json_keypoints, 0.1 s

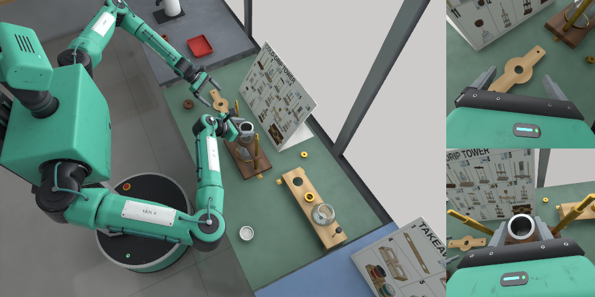R 643 30 230, 75 24 -61, 31 -95 1, 60. L 547 359 59, 57 -46 -68, -63 -78 0, 104. Base. Camera 514 -610 1215, 2 50 -87, 98 -18 -8
{"right": {"points": [552.2, 1.3, 303.5, 630.1, 68.5, 229.8, 655.2, -7.8, 230.6]}, "left": {"points": [477.7, 414.2, 139.9, 507.9, 310.9, 58.4, 585.5, 407.2, 59.0]}, "base": [0.0, 0.0, 0.000]}

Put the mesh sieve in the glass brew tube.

{"right": {"points": [552.3, 2.0, 303.6, 627.7, 76.5, 229.6, 657.7, -14.9, 230.8]}, "left": {"points": [477.7, 414.0, 139.9, 507.8, 310.8, 58.4, 585.5, 407.0, 58.9]}, "base": [0.0, -0.1, 0.000]}
